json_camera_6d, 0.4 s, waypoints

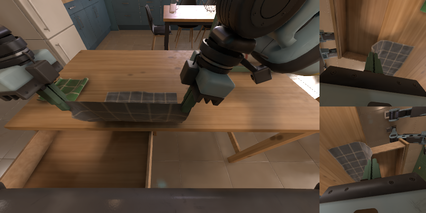R 68 0 283, -23 64 74, 0 76 -65, 2. L -256 -5 287, 10 66 75, 1 -75 66, 2. Base. Head 0 52. Camera 1189, 0 -62 -79
{"right": {"position": [0.068, 0.000, 0.283], "rotation": [0.973, 0.152, 0.171, -0.003, 0.757, -0.653], "gripper": 0.002}, "left": {"position": [-0.256, -0.005, 0.287], "rotation": [-0.995, 0.058, 0.079, 0.008, -0.753, 0.658], "gripper": 0.002}, "base": [0.000, 0.000, 0.000], "head": [0.001, 0.907]}

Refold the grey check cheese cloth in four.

{"right": {"position": [0.072, -0.045, 0.426], "rotation": [0.973, 0.204, 0.112, -0.010, 0.518, -0.855], "gripper": 0.001}, "left": {"position": [-0.253, -0.046, 0.430], "rotation": [-0.995, 0.077, 0.057, 0.010, -0.509, 0.861], "gripper": 0.002}, "base": [0.000, 0.000, 0.000], "head": [0.001, 0.907]}
